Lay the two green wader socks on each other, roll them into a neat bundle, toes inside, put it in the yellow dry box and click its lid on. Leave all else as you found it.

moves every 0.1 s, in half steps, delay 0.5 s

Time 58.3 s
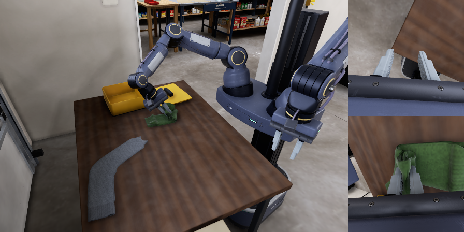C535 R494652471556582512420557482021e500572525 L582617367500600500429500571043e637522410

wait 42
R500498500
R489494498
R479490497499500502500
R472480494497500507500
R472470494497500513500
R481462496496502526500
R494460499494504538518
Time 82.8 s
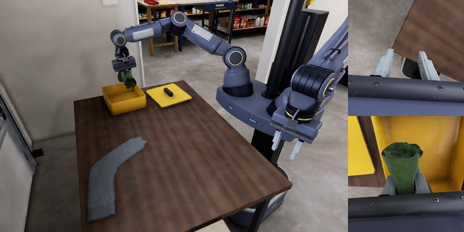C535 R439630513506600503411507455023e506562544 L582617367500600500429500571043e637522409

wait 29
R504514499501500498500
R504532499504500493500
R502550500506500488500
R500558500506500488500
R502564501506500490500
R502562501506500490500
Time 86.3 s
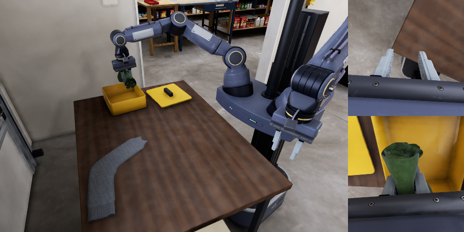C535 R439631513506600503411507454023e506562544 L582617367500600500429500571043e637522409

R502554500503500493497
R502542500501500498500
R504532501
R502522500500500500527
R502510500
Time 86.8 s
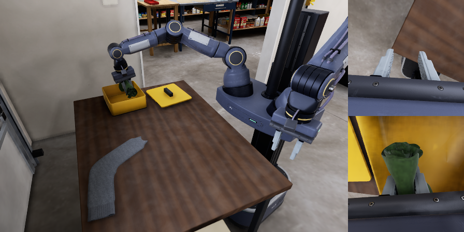C535 R439646513516598508412518455023e501572539 L582617367500600500429500571043e637522409

hold
hold
hold
hold
hold
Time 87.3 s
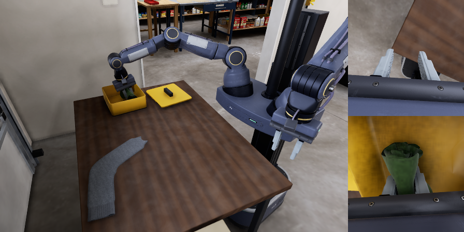C535 R439656513519598509413521456023e499579537 L582617367500600500429500571043e637522410

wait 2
R493490496499500504500e500504502
R484480491496500509500
R476470487493500512500
R472460486491500516500
R472448484492500518500
R476436487492500518500
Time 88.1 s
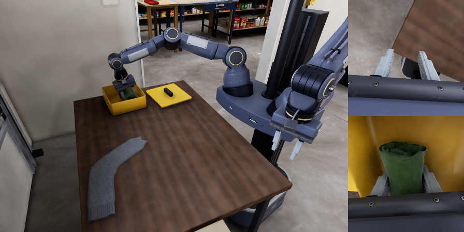C535 R439656513519598509413521456050e498579537 L582617367500600500429500571043e637522409

R496432493493500514500
R517436504494500512500
R544446514496498507500
R571460523
R595476529500496500500e561432562
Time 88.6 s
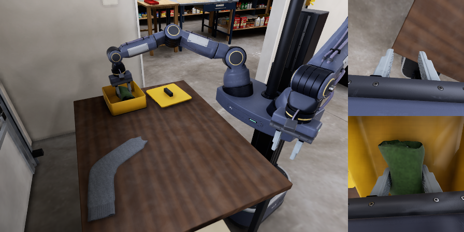C535 R433649510508600504411509455050e500575538 L582617367500600500429500571043e637522409

R608488533e569434558
R615496535501496498500
R617500537501496496500
R617506537
R613514536500498498500
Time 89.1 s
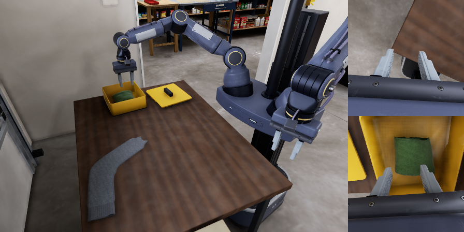C535 R439632512497600499411497454050e509559548 L582617367500600500429500571043e637522409

R601520530500498498500
R588524527501498498500
R571528523
R553526516
R530516507500500498500
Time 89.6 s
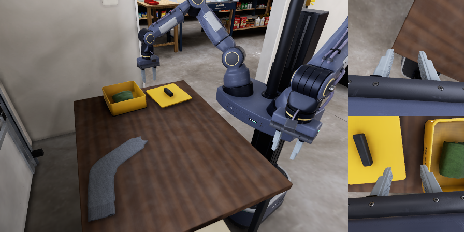C535 R470632521498600500413498451050e531540560 L582617367500600500429500571043e637522409

hold
R502498501
hold
R500500502
R500514500
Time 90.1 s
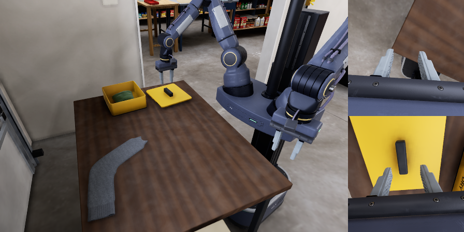C535 R491638528499600500413499450050e544531559 L582617367500600500429500571043e637522409

R502528500e479520515
R502540501
R502546501
R500546500
R502540500
R502532501
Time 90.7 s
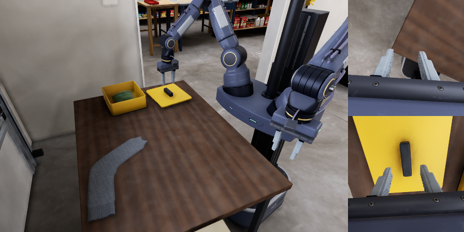C535 R492640528500600500413500450050e544532560 L582617367500600500429500571043e637522409

R502522501
R502510501
R502502500
hold
R502498500500500500460
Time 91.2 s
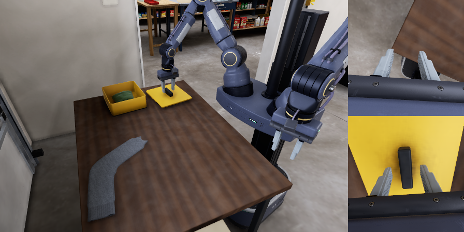C535 R492652528500600500413500450050e536539563 L582617367500600500429500571043e637522409

R502498500500500500460
R500498500500500500460
hold
R502498501500500500460
R502498501500500500467
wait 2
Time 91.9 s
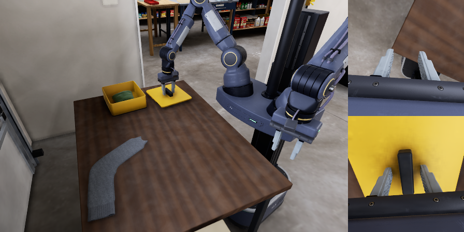C535 R492655528500600500413500450050e534540563 L582617367500600500429500571043e637522409

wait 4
R502478500
R502456500
R500434500
R493422497
R480418494
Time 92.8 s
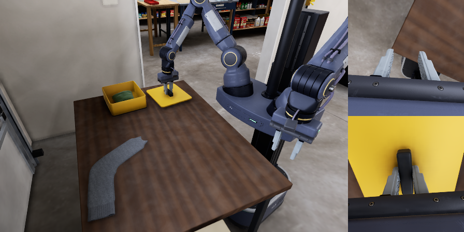C535 R492655528500600500413500450022e534540563 L582617367500600500429500571043e637522409

R464422488
R442436481
R423454477500502500500
R410476474e432548508
R397488470499504502500
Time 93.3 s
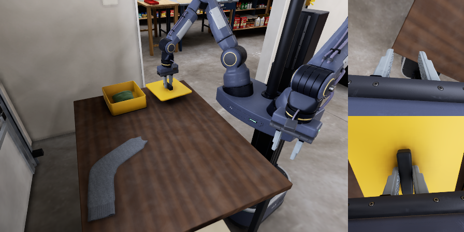C535 R492645528500600500413500450022e542534561 L582617367500600500429500571043e637522409

R394498469
R394498467500504502500
R396502467
R403504471500502502500
R412506473500502502500
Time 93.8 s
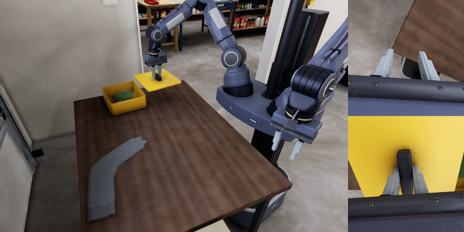C535 R474628522501600500413501451022e535537560 L582617367500600500429500571043e637522409

R423508477500502502500
R443510482
R460508489
R480502494
hold
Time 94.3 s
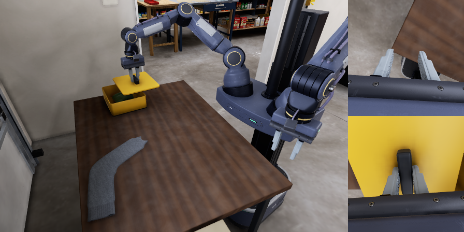C535 R446629514501600500412500453022e513555551 L582617367500600500429500571043e637522409

hold
R502498501
hold
hold
R502506500
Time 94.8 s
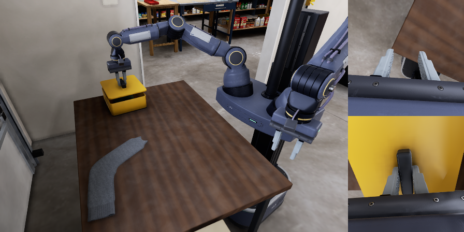C535 R431631509500600500411500454022e503566540 L582617367500600500429500571043e637522410

R500514500
R500520500500502500500
R502520501
R502518501
R502514500
R502514500
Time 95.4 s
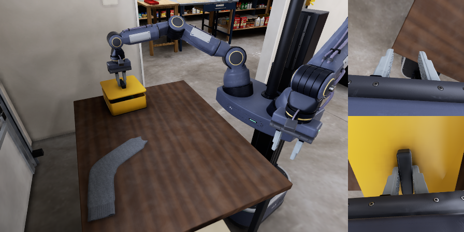C535 R431632509500600500411500454022e503566540 L582617367500600500429500571043e637522409

R502518500e495514505
R502518501
R502524501
hold
hold
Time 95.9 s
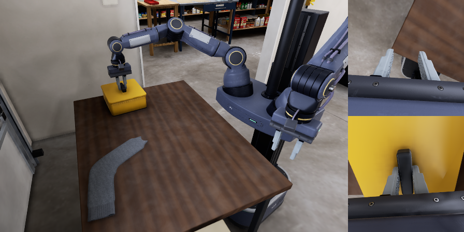C535 R431638509500600500411500455022e503569540 L582617367500600500429500571043e637522409

hold
hold
R502528501
R502534501
R502540501
R502546501
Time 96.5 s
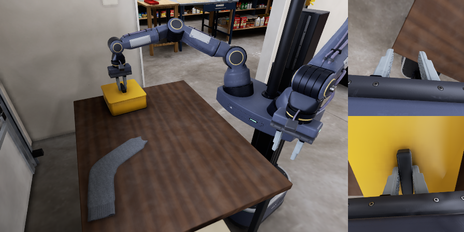C535 R431638509500600500411500455022e502570541 L582618367500600500429500571043e637522409

R502550500
R502548500
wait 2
R502538500
R502526500
R502512500
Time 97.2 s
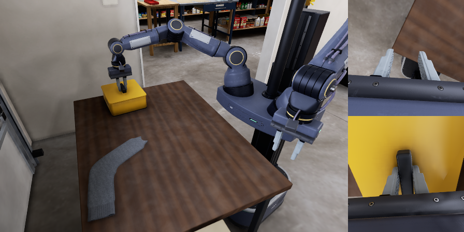C535 R431639509500600500411500455022e502570541 L582617367500600500429500571043e637522409

R502498500
R502490500
R502486500
R502484501
hold
hold
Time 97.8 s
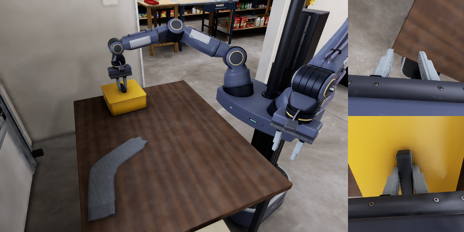C535 R431639509500600500411500455022e502570541 L582618367500600500429500571043e637522409

hold
hold
R504500501
R504506501500500500534
hold
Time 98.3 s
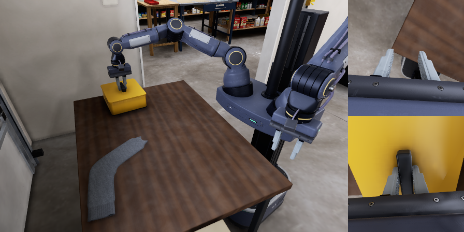C535 R431638509500600500411500455022e502569541 L582617367500600500429500571043e637522410

R502498500
hold
hold
hold
R502498500
R502482500
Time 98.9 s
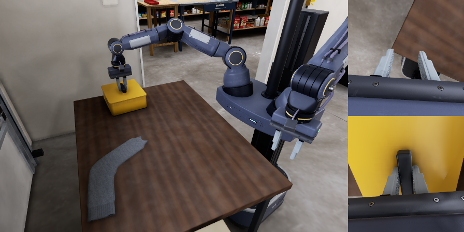C535 R431639509500600500411500455026e502569541 L582617367500600500429500571043e637522409

R504464501
R513448501
R523440503
R540436503
R557440505e539448534
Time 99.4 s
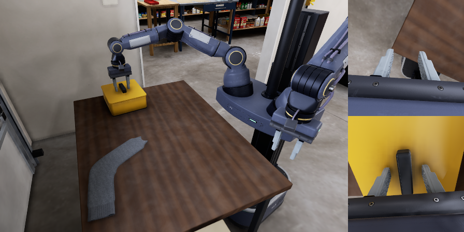C535 R431638509500600500411500455056e502569541 L582617367500600500429500571043e637522409

R576442507
R586448509
R586452509
R580460508
R567466505
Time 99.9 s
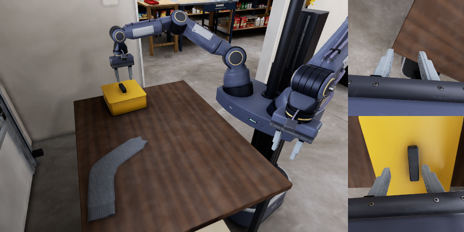C535 R436626510500600500411500455056e507561543 L582617367500600500429500571043e637522409

R550474505
R530486503
hold
hold
hold
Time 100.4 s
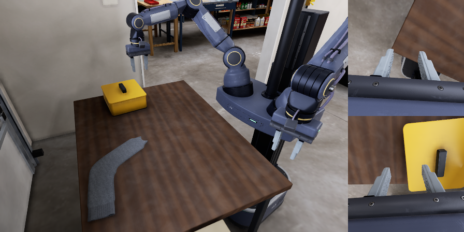C535 R459611512499600500411500455056e524543553 L582617367500600500429500571043e637522409

hold
hold
hold
hold
hold
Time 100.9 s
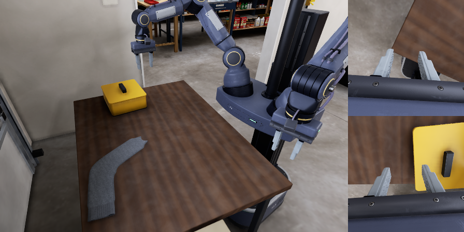C535 R464609513500600500411500455056e529539554 L582617367500600500429500571043e637522409

hold
hold
hold
hold
hold
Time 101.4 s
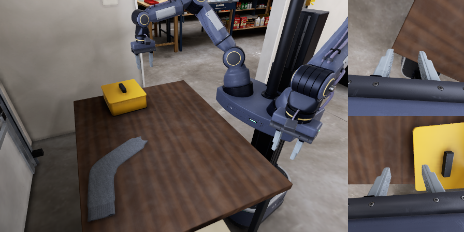C535 R463609513500600500411500455056e529539554 L582617367500600500429500571043e637522409

hold
hold
hold
hold
hold
